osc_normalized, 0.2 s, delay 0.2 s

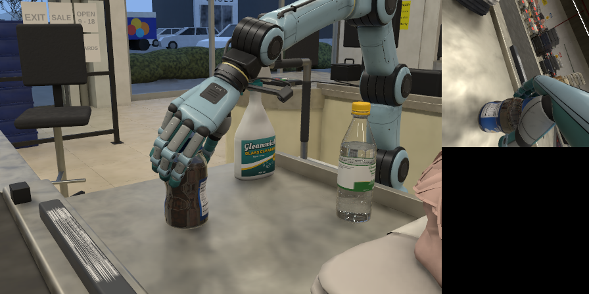R 360 -712 105, -37 -21 -91, 50 -87 0, 88, tips 18 2 149, 25 109 150, 5 108 149, -15 107 145, -32 99 132. Camera 1009 -1073 340, -81 53 -26, 55 83 -1

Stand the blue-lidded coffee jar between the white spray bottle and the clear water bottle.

[0.000, 0.000, 0.000, 0.000, 0.000, 0.000, -0.38, 0.000, 0.008, 0.000, 0.000, -0.014, 0.000, 0.000, -0.020, 0.000, 0.000, -0.022, 0.000, 0.000, 0.000, 0.000]
